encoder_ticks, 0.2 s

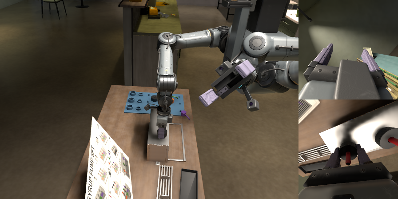R joints 90 -1 -110 84 -70 2 18, 431 55 926, 0 0 -100, -37 -93 0, 50. L joints 20 129 -5 130 -65 -63 116, 434 585 1490, 64 74 22, 55 -25 -80, 94. Torso joints 478. Base. Camera 671 1030 1748, -14 -84 -53, -99 15 3
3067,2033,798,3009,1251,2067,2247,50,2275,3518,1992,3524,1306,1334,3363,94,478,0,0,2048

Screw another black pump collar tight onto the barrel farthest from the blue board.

3070,2032,796,3013,1248,2067,2536,45,2276,3518,1994,3524,1305,1336,3364,94,477,0,0,2048
